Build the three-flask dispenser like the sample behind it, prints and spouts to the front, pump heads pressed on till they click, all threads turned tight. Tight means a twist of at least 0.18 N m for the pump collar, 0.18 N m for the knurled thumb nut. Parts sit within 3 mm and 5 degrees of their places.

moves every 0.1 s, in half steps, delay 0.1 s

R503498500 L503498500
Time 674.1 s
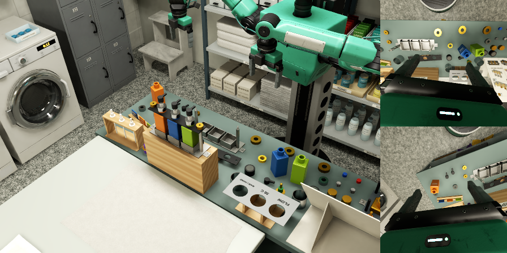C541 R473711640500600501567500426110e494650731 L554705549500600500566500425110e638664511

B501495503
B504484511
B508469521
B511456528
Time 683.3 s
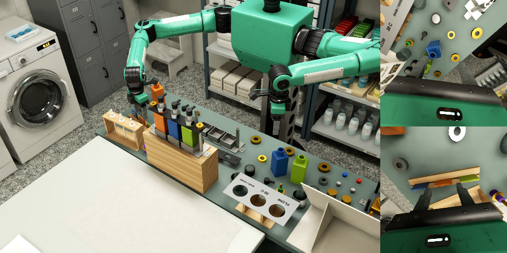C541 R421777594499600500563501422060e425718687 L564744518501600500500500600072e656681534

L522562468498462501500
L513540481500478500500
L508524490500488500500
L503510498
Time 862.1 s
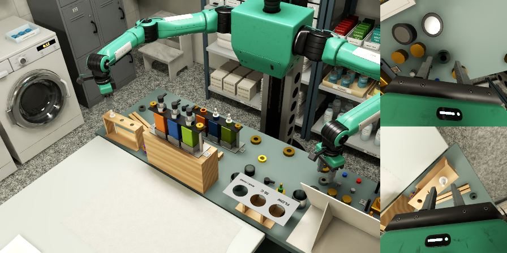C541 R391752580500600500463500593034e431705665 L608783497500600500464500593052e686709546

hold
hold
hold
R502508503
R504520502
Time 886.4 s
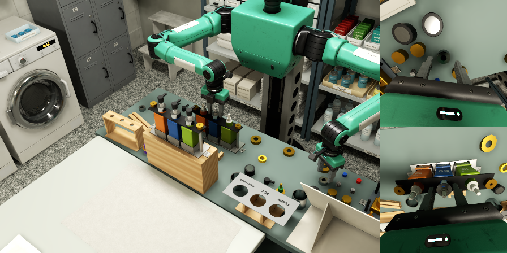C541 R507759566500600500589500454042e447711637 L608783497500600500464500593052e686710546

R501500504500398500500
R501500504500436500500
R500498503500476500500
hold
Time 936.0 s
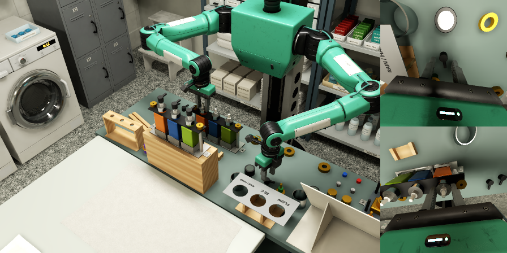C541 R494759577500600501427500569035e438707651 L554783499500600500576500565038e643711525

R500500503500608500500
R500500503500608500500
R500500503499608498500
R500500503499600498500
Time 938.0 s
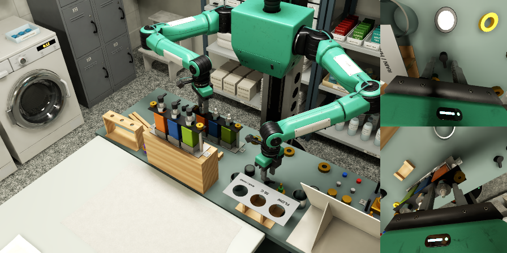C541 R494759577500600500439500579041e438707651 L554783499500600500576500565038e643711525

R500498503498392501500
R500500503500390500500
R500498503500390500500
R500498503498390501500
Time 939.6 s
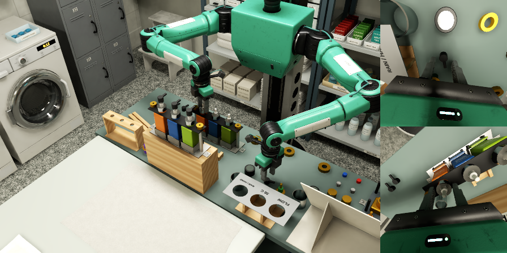C541 R494759577500600500567500426041e438710651 L554783499500600500576500565038e643710525

R500498503498392501500
R500500503498390501500
R501500502500412500500
R501498502500456500500
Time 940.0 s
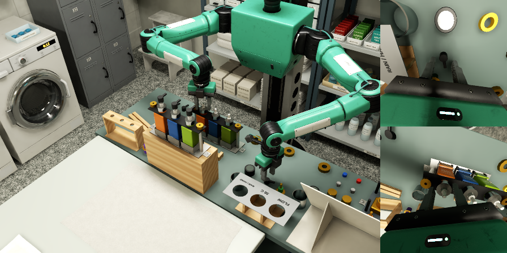C541 R494759577500600499599500487041e438711651 L554783499500600500576500565038e643710525

hold
hold
R498498504500502500488
hold
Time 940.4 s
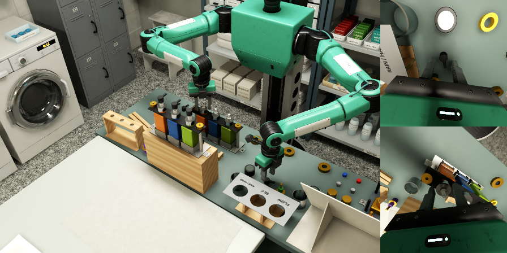C541 R494759577500600500600500506041e438712651 L554783499500600500576500565038e643710525

R500500503
hold
R500500503500524500494
R500500503500566500500e500496500
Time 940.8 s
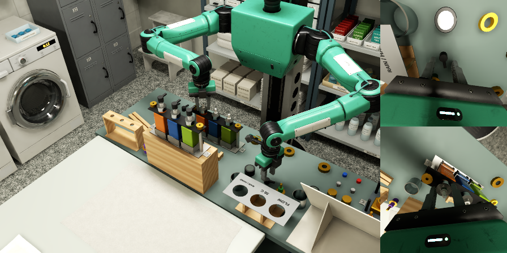C541 R494759577500600500600500499034e438712651 L554783499500600500576500565038e643710525

R500500503500598500500
R500500503500608500500
R500500503500608500500
R500500503502610499500
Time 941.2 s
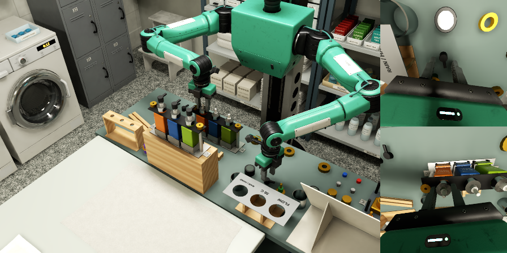C541 R494759577499600500579500439034e438711651 L554783499500600500576500565038e643710525

R500500503500610497500
R500500503500610500500e500492500
R500500503500610500500
R500500503500610500500
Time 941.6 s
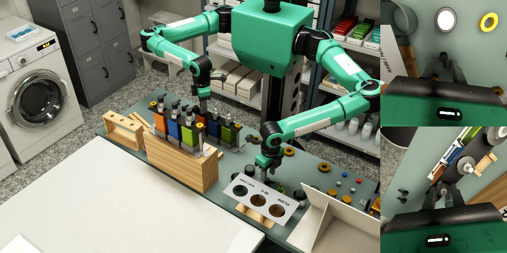C541 R494759577500600500511500401034e438710650 L554783499500600500576500565038e643710525

R498500504500610500500
R499500506500610500500
R499500506502610499500
R501500504502608499500
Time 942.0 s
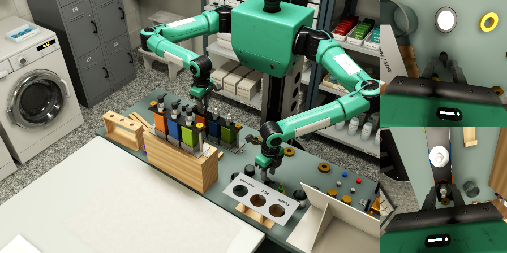C541 R494759577499600500428500431034e438709651 L554783499500600500576500565038e643710525

R500500503502610499500
R501500504500610497500
R501500504499610498500e502492499
R501500504500610500500
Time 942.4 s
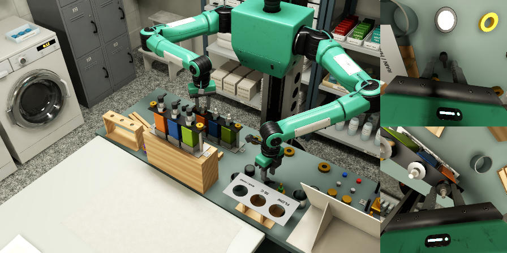C541 R494759577500600500400500493034e438709651 L554783499500600500576500565038e643710525

R500500503502610499500
R501500502500610497500
R501500502499610498500
R502500503500610500500
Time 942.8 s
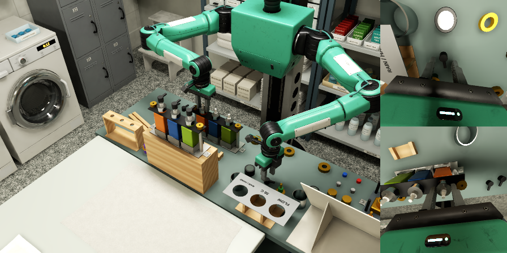C541 R494759577500600500434500575034e438707651 L554783499500600500576500565038e643710525

R502500503499608498500
R500500503499608498500
R500500503500608497500
R500500503502610499500e500494500
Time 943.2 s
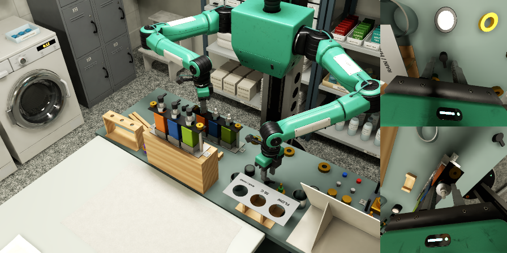C541 R494759577500600500498500600034e438707651 L554783499500600500576500565038e643710525

R500500503500586500500
R500500503500542500500
hold
hold
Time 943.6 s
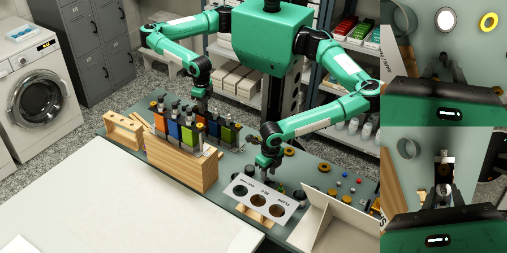C541 R494759577500600500545500589034e438706651 L554783499500600500576500565038e643710525

R500500503500500500510
R500500503500500500507
hold
hold
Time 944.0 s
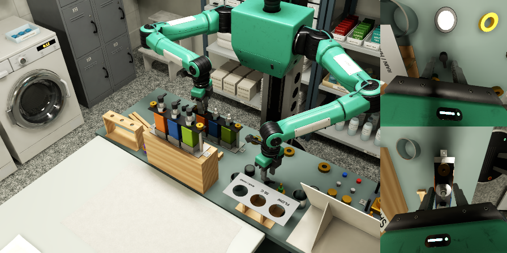C541 R494760577500600500545500589041e438706651 L554783499500600500576500565038e643710525

R501496502498492501500
R501498502498456501500
R501498504500418500500
R501498504500398500500
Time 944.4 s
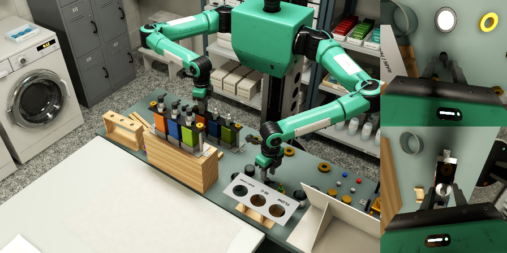C541 R494760577500600500516500599041e438706651 L554783499500600500576500565038e643710525

R500498503498394501500
R500500503498394501500
R500498503500394500500
R500498503500394500500e500498500
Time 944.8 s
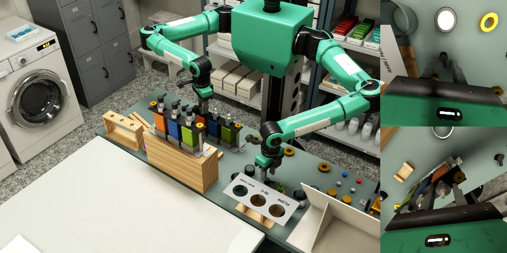C541 R494760577500600501442500581041e438708651 L554783499500600500576500565038e643710525

R500498503498394501500
R500498503498394501500
R500498503500392500500
R500498503500394500500
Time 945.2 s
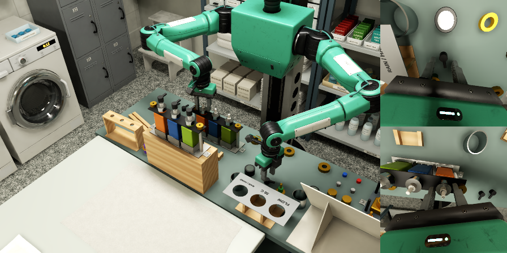C541 R494760577500600501401500516041e438708650 L554783499500600500576500565038e643710525

R500498503498394501500
R500498503498394501500
R500498503500392500500
R500500503500394500500
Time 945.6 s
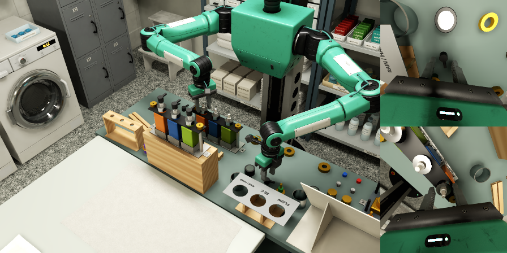C541 R494759577499600500413500450041e438709650 L554783499500600500576500565038e643710525

R500500503500400500500
R501498504500436500500
R501498504
hold
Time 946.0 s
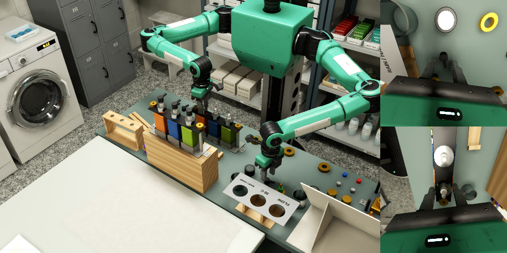C541 R494759577499600501455501411041e438710650 L554783499500600500576500565038e643710525

R500498503497500500489
Re498494504
hold
hold
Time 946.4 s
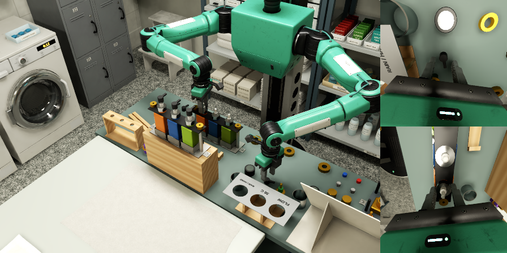C541 R494759577500600500455500411034e438710651 L554783499500600500576500565038e643710525

R498498501500508500494
R500498503500540500500
R500500503500574500500
R500500503500592500500
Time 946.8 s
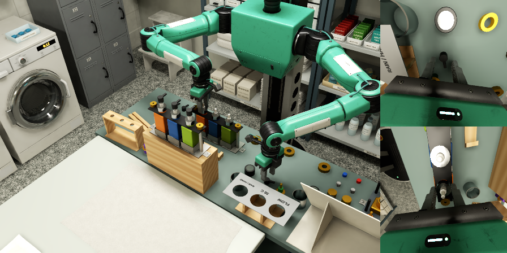C541 R494760577500600500438500421034e438709651 L554783499500600500576500565038e643710525

R500498503500594500500
R500498503500594500500
R500498503500596500500
R500498503500596500500
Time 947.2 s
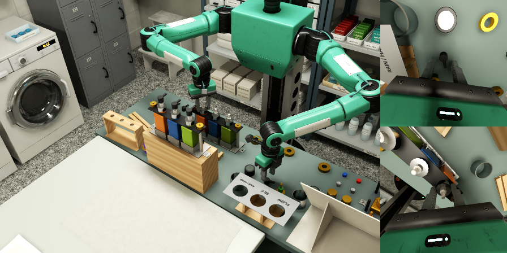C541 R494760577500600500401500487034e438709651 L554783499500600500576500565038e643710525

R500498503502596499500
R500498503502594499500
R501498504500592500500
R501498504500578500500e500494500
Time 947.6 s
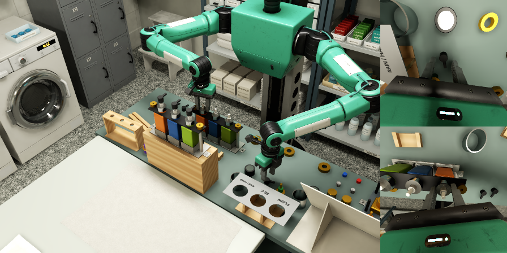C541 R494760577500600500412500547034e438709651 L554783499500600500576500565038e643710525

R500498503500562500500
R500498503500556500500
R500500503500554500500
R500498503502554499500
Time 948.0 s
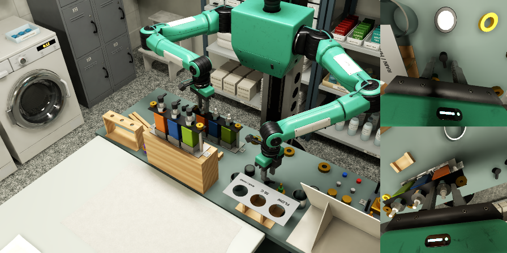C541 R494760577500600500443500582034e438708651 L554783499500600500576500565038e643710525

R500498503502554499500
R501498504500554500500
R501498504500554500500
R500498503500492500500
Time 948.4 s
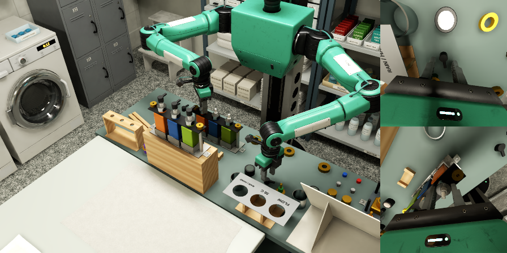C541 R494760577500600500482500598035e438707651 L554783499500600500576500565038e643710525

hold
hold
hold
hold
R500498503500506500500
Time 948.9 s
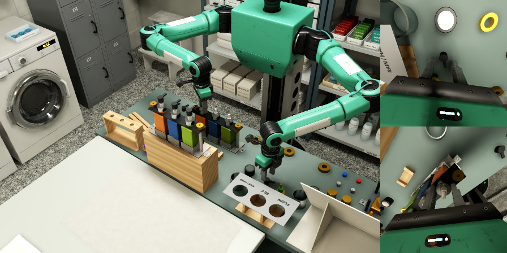C541 R494760577500600500470500595034e438708651 L554783499500600500576500565038e643710525

R500498503500514500500
R500498503500518500500
R500498503500518500500
R500498503500512500500
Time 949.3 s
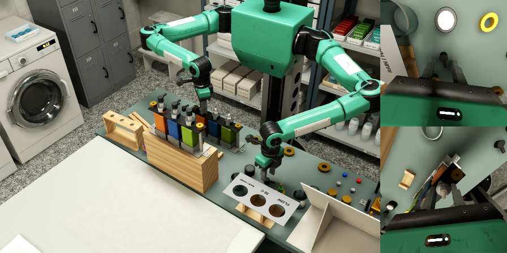C541 R494760577500600500480500598034e438708651 L554783499500600500576500565038e643710525

hold
hold
R500498503500502500510
R500498503500502500508
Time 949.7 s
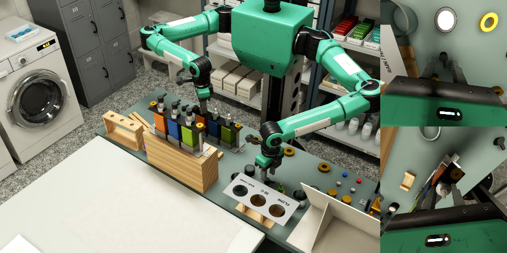C541 R494760577500600500482500598038e438708651 L554783499500600500576500565038e643710525

hold
hold
R501496504
R501486504
R500472503
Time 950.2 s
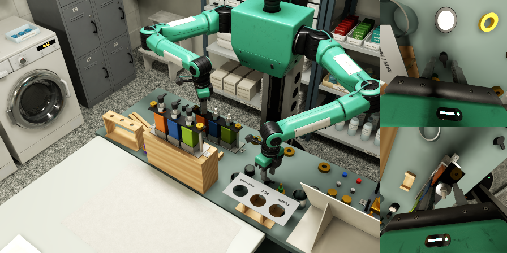C541 R494759577500600501483499599042e438707651 L554783499500600500576500565038e643710525

R498446504
R495426513500500500488
R474432547498494501500
R453458584498488501500
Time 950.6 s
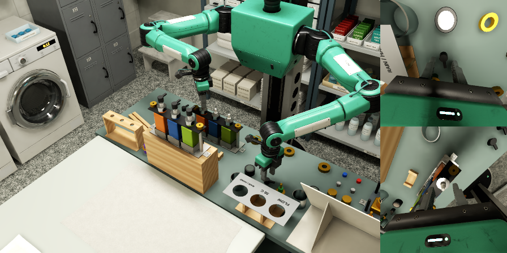C541 R493747578500600500483500598031e436701655 L554783499500600500576500565038e643710525

R442494602500484500500
R442526602500480500500
R447558593500480500500
R453576586500482500500e475538600
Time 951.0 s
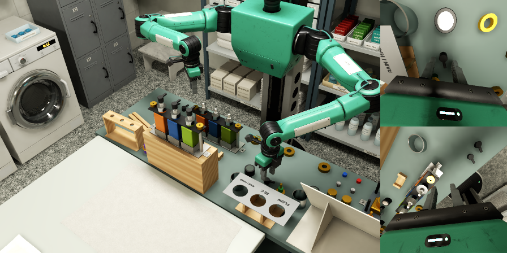C541 R481748599500600499470501595030e427705677 L554783499500600500576500565038e643710525

R457582581500484500500
R457582579500486500500
R462584568500490500500
R471582552501494502500
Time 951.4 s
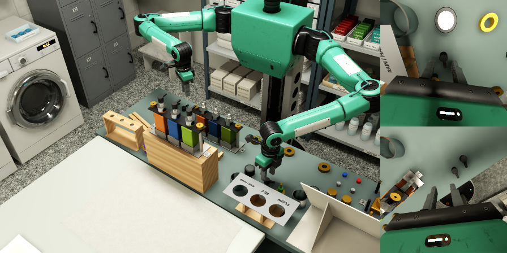C541 R472766615500600499460501592030e424714698 L554783499500600500576500565038e643710525

R486574529501496502500
R496562508
R501546502
R501526502
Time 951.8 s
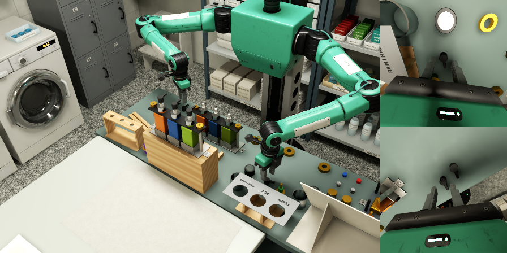C541 R469781620500600500457500590030e425720702 L554783499500600500576500565038e643710525

R501510502
hold
hold
hold
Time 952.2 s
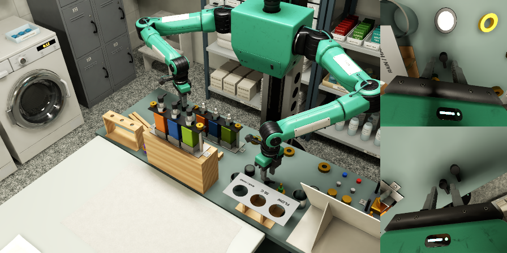C541 R469784620500600500458500591030e425721702 L554783499500600500576500565038e643710525

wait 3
R502498499
hold
R501498502
hold
R501500502
R501512502500498500500
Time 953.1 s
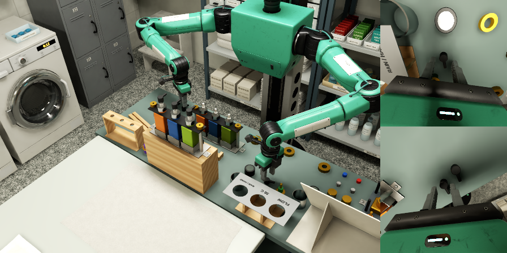C541 R469784620500600500458500591030e425721702 L554783499500600500576500565038e643710525

R500526503
R500532503500498500500e500508497
R501530502500498500500
R501522502
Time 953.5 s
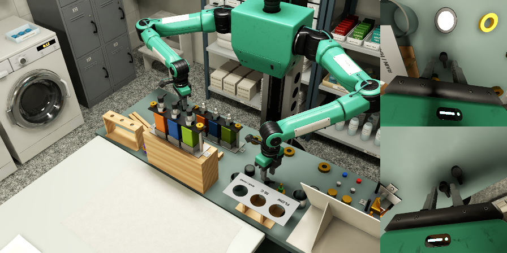C541 R469789620500600500456500590030e425723701 L554783499500600500576500565038e643710525

R502514503
R501504502
R501500502
R501498502500500500479
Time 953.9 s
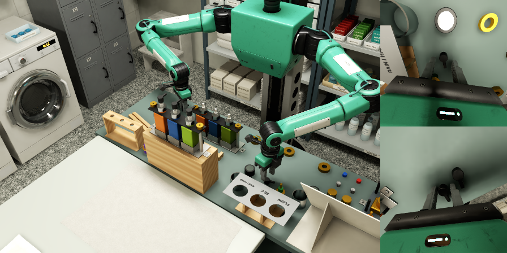C541 R469792620500600500456500590030e425724701 L554783499500600500576500565038e643710525

hold
hold
hold
hold
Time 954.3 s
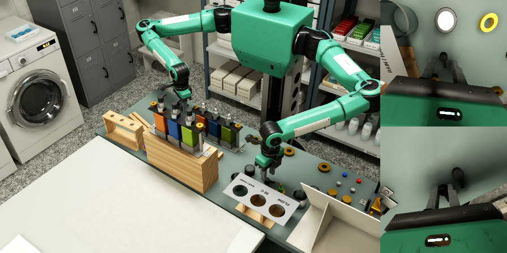C541 R469792620500600500456500590020e425724701 L554783499500600500576500565038e643710525

hold
R501486502
R501470502
R501444502
R503422500
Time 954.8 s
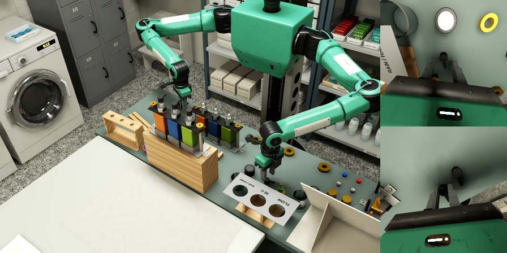C541 R469788620500600500456500590020e425723701 L554783499500600500576500565038e643710525

R509402492
R518396477e498452462
R536404450500496500500
R553418429
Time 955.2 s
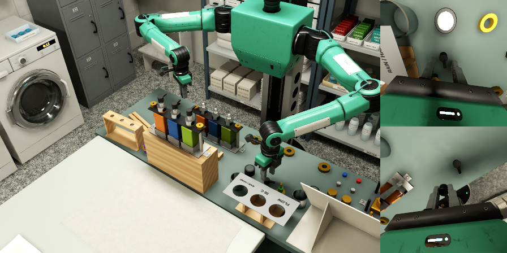C541 R473765615500600500455500589020e425712694 L554783499500600500576500565038e643710525

R561426419502494499500
R562426418500494500500
R562430421500494500500
R561432419499492498500
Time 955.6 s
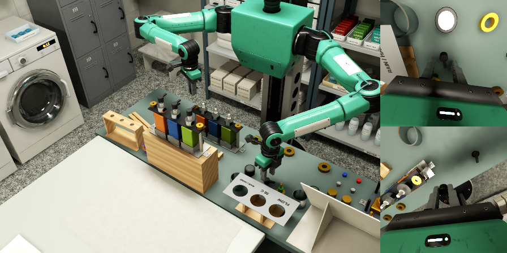C541 R484752599500600500452500588020e428707676 L554783499500600500576500565038e643710525

R563436415497492500500
R564444414498492501500e553462397
R563468415500494500500e556472405
R561490419499494498500
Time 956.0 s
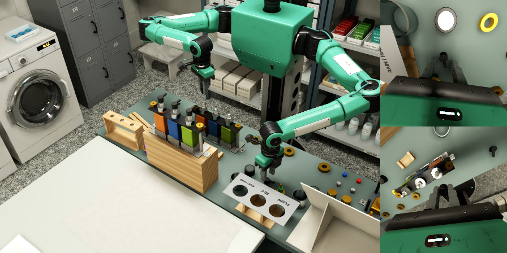C541 R497739580500600501447499585020e437698653 L554783499500600500576500565038e643710525

R549510434
R536520453497498500500
R519522475
R509518489
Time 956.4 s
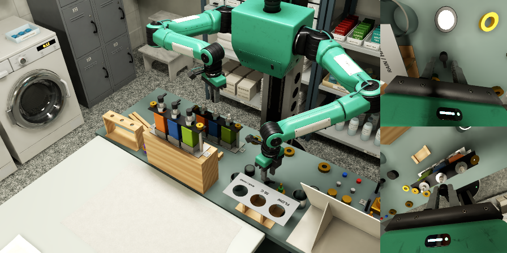C541 R507742567500600500445500583020e447697639 L554783499500600500576500565038e643710525

R502510499
hold
hold
hold
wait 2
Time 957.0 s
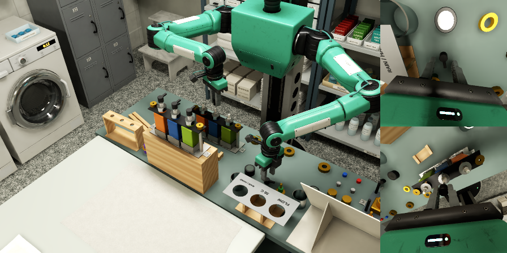C541 R508744566500600500445500583020e448699637 L554783499500600500576500565038e643710525

hold
R499498506
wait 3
R500502503
R500506503
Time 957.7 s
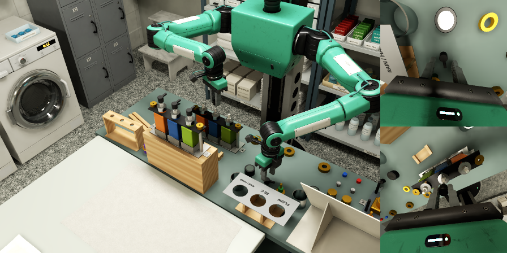C541 R507744566500600500445500583020e448699637 L554783499500600500576500565038e643710525

R500508503500498500500
R500508503
R500510503
R500510503
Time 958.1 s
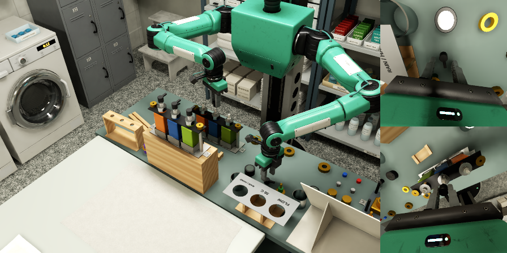C541 R507746566500600500444500583020e448700637 L554783499500600500576500565038e643710525

R498510504
R500510503
R501510504
R501510504
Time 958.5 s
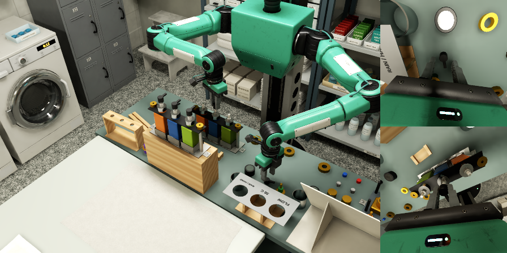C541 R507749566500600500444500583020e448702637 L554783499500600500576500565038e643710525

R500510503
R500508503
R500510503
R500512503
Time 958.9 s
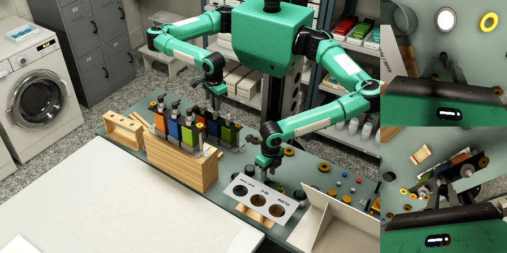C541 R507750566500600500444500583020e447702637 L554783499500600500576500565038e643710525

R500514503
R500516503
R500498503500500500500
hold
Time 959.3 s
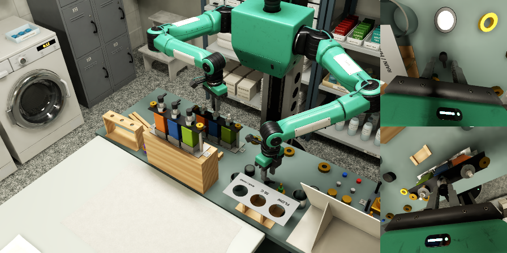C541 R507751566500600499444501583020e447703637 L554783499500600500576500565038e643710525

hold
hold
hold
hold
